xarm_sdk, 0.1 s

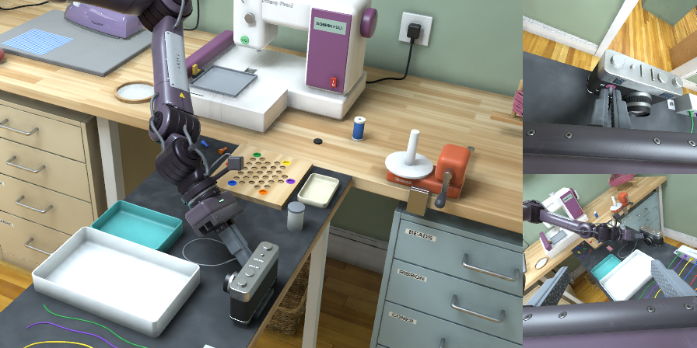R 360 -86 1119, 13 91 -40, 92 -26 -29, 110. L 540 300 813, 80 0 -60, 29 -88 37, 4. Camera 1125 -340 1579, -54 62 -56, 74 67 3
right.set_servo_cartesian([359.8, -86.2, 1119.4, -143.9, -60.4, 41.8])
right.set_gripper_position(850)
left.set_servo_cartesian([539.6, 299.5, 812.8, 148.1, -44.9, 41.7])
left.set_gripper_position(32)

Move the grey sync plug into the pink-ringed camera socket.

right.set_servo_cartesian([360.6, -86.0, 1119.1, -144.0, -60.4, 41.8])
left.set_servo_cartesian([541.8, 300.0, 812.7, 147.9, -45.2, 42.0])
left.set_gripper_position(0)
